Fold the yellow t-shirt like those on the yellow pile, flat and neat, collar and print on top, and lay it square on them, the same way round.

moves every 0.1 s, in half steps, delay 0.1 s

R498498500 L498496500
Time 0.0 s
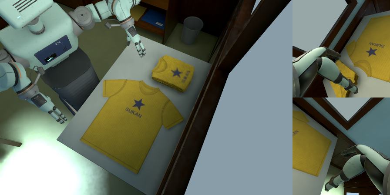C565 R413653309500600500571500429080t513490603i518589604m503590605e328624298 L489657393500600500429500571081t513510603i518411604m503410605e485643477

B501496505
L498498502 B503485519
R496498498 B507472537
B510462551
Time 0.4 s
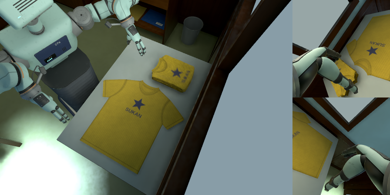C565 R416653309499600500573500432080t513490603i518589604m503590605e330624295 L489657396500600500426500568081t513510603i518411604m503410605e482643478

B512455559
B513453561
B512456557
B510464547
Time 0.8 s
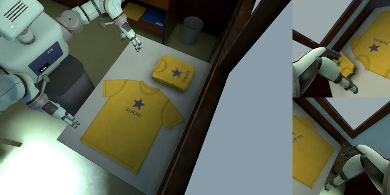C565 R426653302500600500584500446080t513490603i518589604m503590605e343624276 L482657400500600500416500554081t513510603i518411604m503410605e463643482

B506476532
B503490514
L499498510
hold
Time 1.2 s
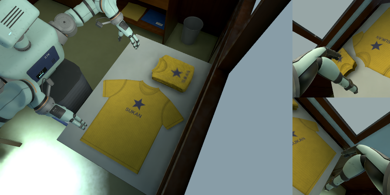C565 R432653300500600500588500453080t513490603i518589604m503590605e354624266 L480657403500600500412500547081t513510603i518411604m503410605e451643483

hold
hold
hold
hold
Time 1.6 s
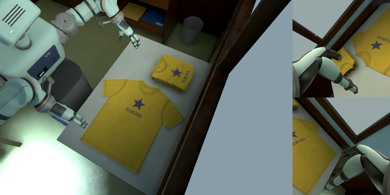C565 R432653301500600500588500453080t513490603i518589604m503590605e353624266 L480657403500600500412500547081t513510603i518411604m503410605e452643483

hold
hold
R498508498t500505501i500495501m500494500 L500506496t500495501i500505501m500506500
R497520492t500511501i500489501m500489500 L501518490t500489501i500511501m500511500
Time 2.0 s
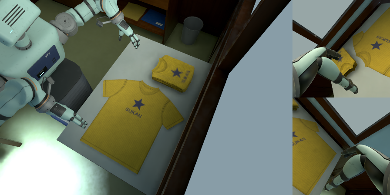C565 R432653301500600500588500453080t513490603i518589604m503589605e353624266 L480657403500600500412500547081t513510603i518411604m503411605e452643483

R499534488t500511501i500487501m500488500 L502530482t500489501i500513501m500512500
R501544486t500505500i500497500m500501500 L504540477t500495500i500503500m500499500
R500558484t500513501i500494501m500497500 L505552473t500487501i500507501m500503500
R500566482t500501500i500499500 L507562471t500499500i500501500
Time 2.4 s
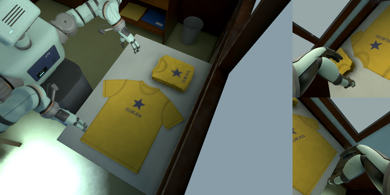C565 R432662298500600500588500453065t513501605i518578606m503581605e352627264 L481665399500600500412500547066t513499605i518422606m503419605e454647481

R500570482t500502500i500498500 L507564471t500498500i500502500m500505500
R500570482t500499499i500499499m500495500 L505564473t500501499i500501499m500504500
R498570484t500508500i500496500m500497500 L503566475t500486499i500507500m500505500e516556476
R499570486t501527496i500484499m500490499 L504566477t500500499i500499500m500502500
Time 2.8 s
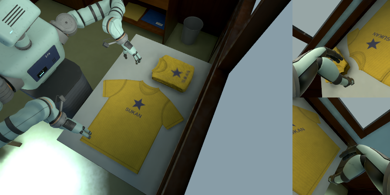C565 R433678294500600500588500453056t513505605i518574606m503575605e351634262 L483680393500600500412500547056t513494605i518426606m504425605e458655477

R499570488t500498500i500500499m500499500 L504566477t500503500i500499500
R501572488i500505500 L502566480
R501572488i500508500 L500566482
R499572490 L500566482
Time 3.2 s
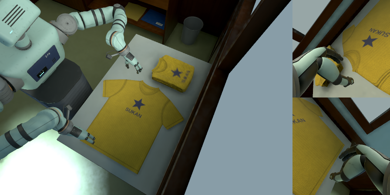C565 R433695291500600500588500453051t513508605i518572605m503573605e351641260 L484696388500600500412500547055t513494605i518427606m504426605e460666473

R499570490 L500568484
R499568490 L499568486
R499562494 L499560488
R500552496 L499550490
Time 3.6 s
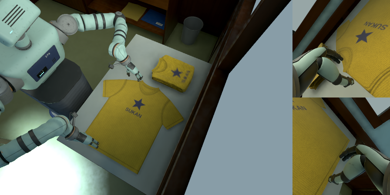C565 R433711289500600500588500453056t513505605i518573605m503573605e352649259 L484711384500600500412500547056t513495605i518427606m504426605e459677470

R498538498 L497536494
R498524500 L498524498
R498510500 L498510498
hold
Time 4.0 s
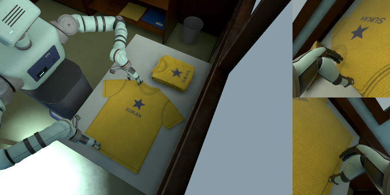C565 R434719288500600500588500453056t513505605i518573605m503573605e353654259 L484719383500600500412500547056t513495605i518427606m504426605e458683469

R498498500
L498496502500502500500
hold
hold
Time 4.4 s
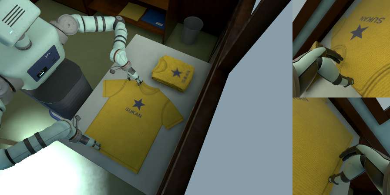C565 R434719288500600500588500453056t513505605i518573605m503573605e353654259 L484719383500600500412500548056t513495605i518427606m504426605e458683469

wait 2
R498494500 L498496500
L496494500
R498494502
hold
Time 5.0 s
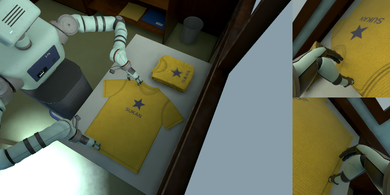C565 R433719288500600500588500453056t513505605i518573605m503573605e353654259 L484719383500600500412500548056t513495605i518427606m504426605e458683469

hold
hold
R498502500 L500500500
R498508500 L500506500
R498512500 L498512500
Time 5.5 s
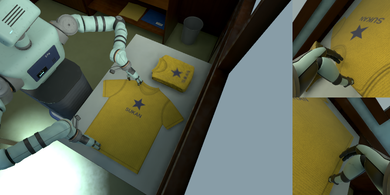C565 R433719288500600500588500453056t513505605i518573605m503573605e353654259 L484719383500600500412500548056t513495605i518427606m504426605e458683469

R500514500 L498514502
R500514500 L500512502
R500514500 L500512500
R498512500 L498510500
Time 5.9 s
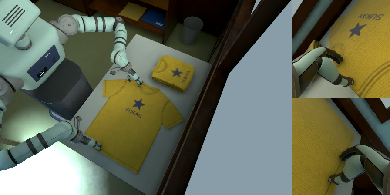C565 R434723288500600500588500453056t513505605i518573605m503573605e354656259 L485723383500600500412500548056t513495605i518427606m504426605e457685469

R498508500 L498506500
R498508500t500501500 L498508500
L500506500
R498506500
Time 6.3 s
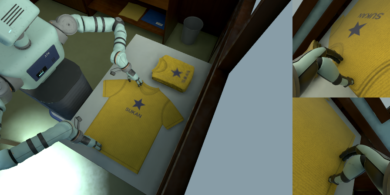C565 R434723288500600500588500453056t513505605i518573605m503573605e354657259 L484723383500600500412500548056t513495605i518427606m503426605e456686469

Rm500501501
L498504500
R498504500
Li500499500
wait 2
Rt500505500i500495500m500495500 Lt500495500i500504500m500505501
L498502500
Ri500495500 Li500504500m500505500
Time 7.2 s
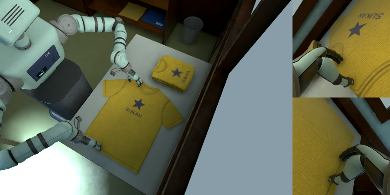C565 R434723288500600500588499453053t513506605i518572605m503572605e354657259 L485723383500600500412501548054t513494605i518428605m503428605e457686468

Rt500505500i500495500m500495500 L498504500t500496500i500504500m500505500
Ri500495500m500495500 Lt500496500i500505500m500505500
Rt500505500i500495500m500495500 Lt500495500m500505500
Rt500505500i500495500m500495500 Li500505500m500505500
